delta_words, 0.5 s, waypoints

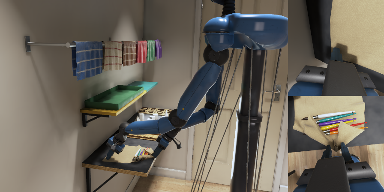R 83 686 1457, -49 86 14, 20 -5 98, 33. L -199 692 1411, -46 87 19, 80 50 -35, 0. Base. Camera 1468, 0 22 98, 100 -2 0

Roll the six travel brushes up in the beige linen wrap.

R right 3 up 9 away 1 tipaway 1 ccw 2 tipright 1 open 12 L right 1 up 3 near 2 tipaway 0 open 15 B500500500
